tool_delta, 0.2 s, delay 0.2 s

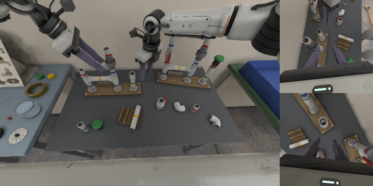R 29 402 411, -8 99 8, 65 -1 76, 48. L -168 295 364, 47 87 14, 28 0 -96, 49. Base. Head -2 54. Camera 571, 0 81 58, 100 0 0

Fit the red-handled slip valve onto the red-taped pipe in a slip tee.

R406527506501505496500 L536557570509486480500 B500500500
